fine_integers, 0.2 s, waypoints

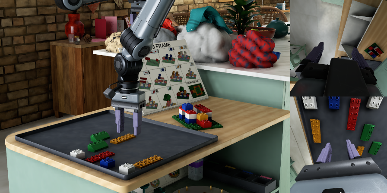R -52 -379 87, 0 0 -100, -27 96 0, 49. L 546 118 326, 0 0 -100, 0 -100 0, 94. Base. Camera -1076 -1389 540, 72 66 -24, 68 -74 0
-5239,-37918,8731,4266,-31090,7,4851,54596,11790,32592,31409,1,-6,9400,0,0,0

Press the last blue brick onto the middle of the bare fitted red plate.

-14725,-39998,6725,1338,-31355,2,4920,54585,11794,32583,31416,1,1,9400,3,6,-2
